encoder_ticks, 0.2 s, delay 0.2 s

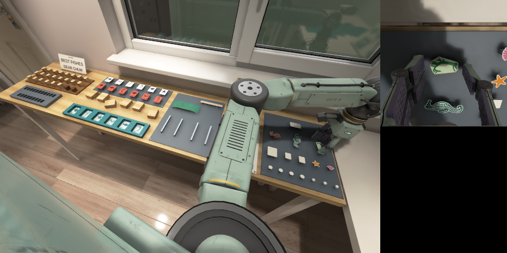R joints -14 93 88 79 -93 -92 16, 764 -260 28, 0 0 -100, -99 -14 0, 57. Torso joints 576. Base. Camera 224 35 546, 56 30 -77, 46 -89 0
1888,3104,3053,2952,994,999,2234,57,576,0,0,2048

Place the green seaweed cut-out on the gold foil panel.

1888,3100,3055,2953,997,1002,2234,57,576,0,0,2048
